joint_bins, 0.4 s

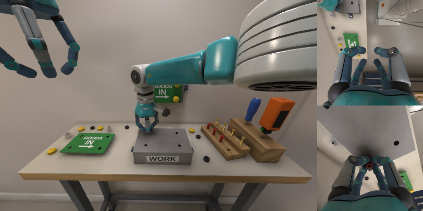R joints 76 -7 -66 30 -112 78 130, 519 46 79, 3 0 -100, -17 99 0, 4, tips 0 -10 122, 8 0 122, 0 8 122, -9 0 122. L joints 86 61 -63 123 -76 95 -55, 358 189 329, 1 -1 -100, -71 -70 0, 30, tips 0 22 123, 22 0 123, 0 -22 123, -22 0 123. Torso joints 571. Base. Head 0 25. Camera 167 0 348, 91 0 -42, 0 -100 0

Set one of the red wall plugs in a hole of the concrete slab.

129 130 121 130 136 126 18 0 128 128 128 129 127 128 128 128 128 129 127 128 128 128 128 128 128 128 128 60 128 128 128 128 128 128 128 128 128 128 128 128 128 128 128 128 128 128
